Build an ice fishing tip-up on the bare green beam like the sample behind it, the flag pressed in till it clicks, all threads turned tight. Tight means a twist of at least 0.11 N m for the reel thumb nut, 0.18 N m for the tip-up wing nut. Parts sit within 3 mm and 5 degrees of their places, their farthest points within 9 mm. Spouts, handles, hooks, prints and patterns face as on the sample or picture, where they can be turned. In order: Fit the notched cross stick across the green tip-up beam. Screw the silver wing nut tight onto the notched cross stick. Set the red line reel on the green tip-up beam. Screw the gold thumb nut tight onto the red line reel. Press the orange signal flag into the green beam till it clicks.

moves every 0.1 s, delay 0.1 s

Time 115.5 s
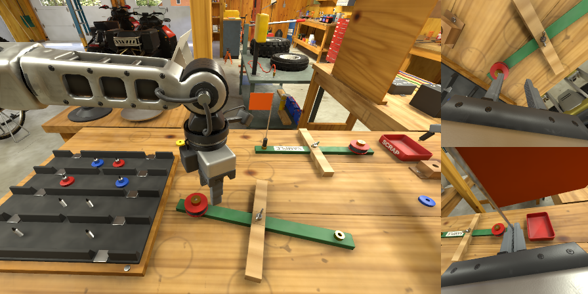C537 R641566361486541590599500515002e631540241 L496578315500600500545500411044e424518305

R458489503515500503500
R458491500512502502500
R458493498509504501500
R458494496505504501500
R459495495502504501500
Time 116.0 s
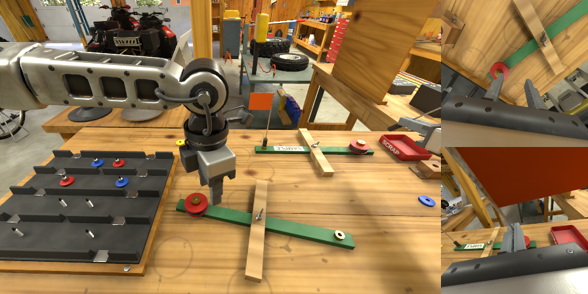C537 R618562361487517598599500513002e631539237 L496578315500600500545500411044e424518305

R460498492498505500500
R460502489493505499500
R460504487489504499500
R461506486487504500500
R463507484485504500500
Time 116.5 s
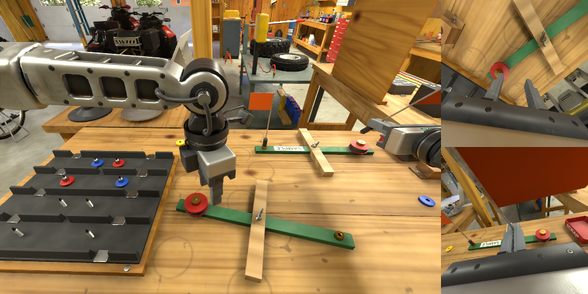C537 R595561356496524597600500504002e631540239 L496578315500600500545500411044e424518305

R464508482484504500500
R466508480483504500500
R469509479482505500500
R472510479482507501500
R474510480484510501500
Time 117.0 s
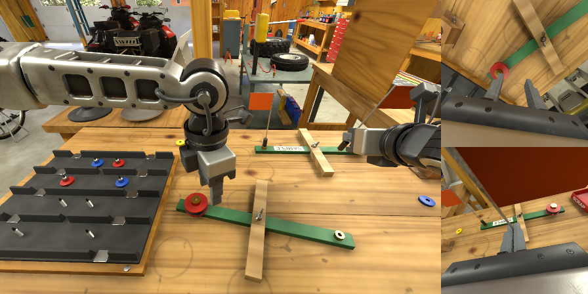C537 R576565345503552585600501496002e628548252 L496578315500600500545500411044e424518305

R478509481486512501500
R482507482488512501500e481508535
R490504489493508501500
hold
hold
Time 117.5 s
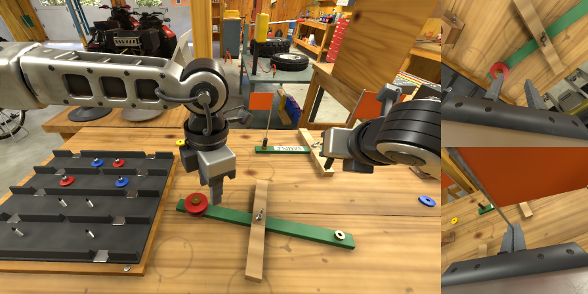C537 R565569336515570569598500479002e618554270 L496578315500600500545500411044e425518305

R501500500
hold
hold
R500500499
hold
R500500499500501500500
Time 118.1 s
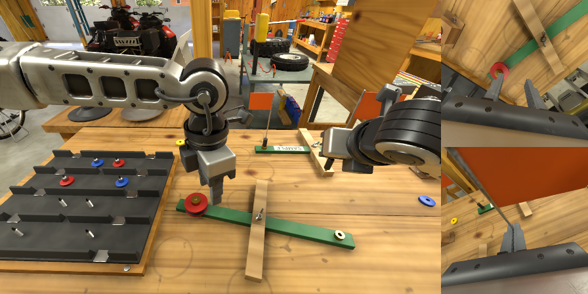C537 R565569336515571569598500478002e618554270 L496578315500600500545500411044e424518305

hold
hold
hold
B496500500
B484500500
B468500500
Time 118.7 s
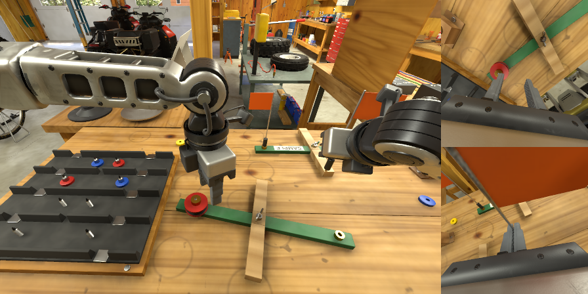C537 R565569335516571569597500477002e618554270 L496578315500600500545500411044e424518305

R500498498 B455500501
B449500501
B450500501
B457500501
B471500500
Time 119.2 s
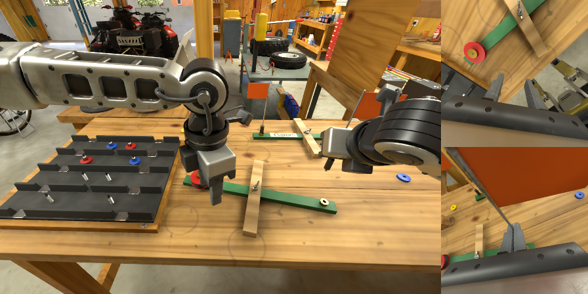C537 R565569336516571569597500477002e618554270 L496578315500600500545500411044e424518306

B487500500
hold
hold
hold
hold
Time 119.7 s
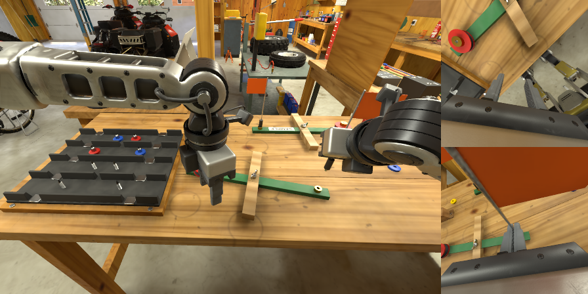C537 R565569336516571569597500477002e618554270 L496578315500600500545500411044e424518305

hold
R501507500
R502516501
R503523501
R503527501
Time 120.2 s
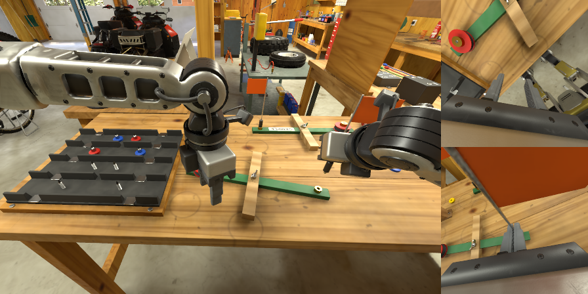C537 R565574336516571569597500477002e619556268 L496578315500600500545500411044e424518305

R502525501
R502519500
R501510500
hold
hold
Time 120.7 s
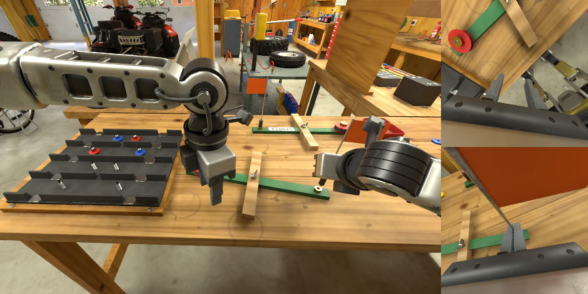C537 R566583336516571569597500477002e620559265 L496578315500600500545500411044e424518305

hold
hold
R500500500500501500500
R500499501
hold
R500500500
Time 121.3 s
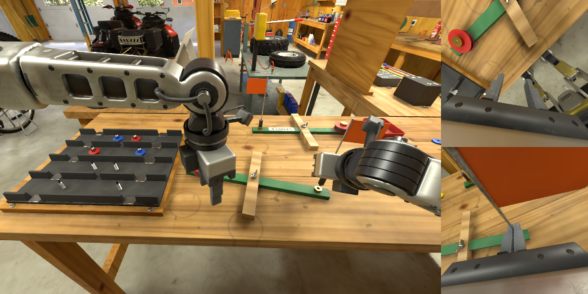C537 R566583337517571569597500476002e619559265 L496578315500600500545500411044e424518305

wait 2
R500504500
R500508501
R501509501
R500508501
R500505500
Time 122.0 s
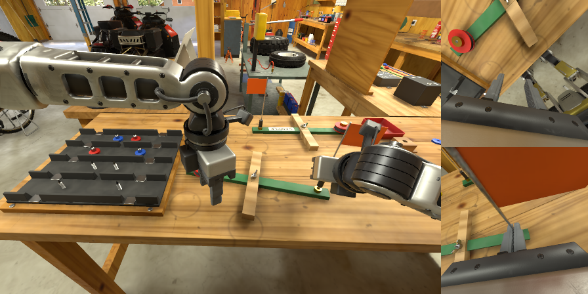C537 R566586337517571569597500476002e619560264 L496578315500600500545500411044e424518305

R500502500
hold
hold
R500502500
R500505500
R500507501
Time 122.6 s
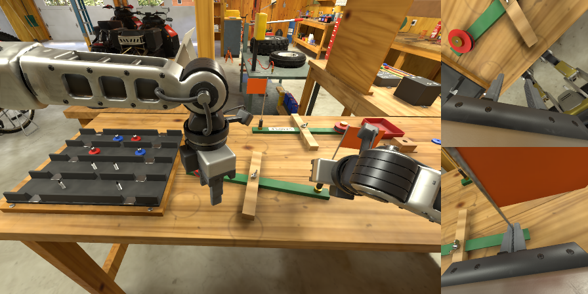C537 R566588337517571569597500476002e619561264 L496578315500600500545500411044e424518305

R501508502
R501510502
R501512503
R501513503
R501514504
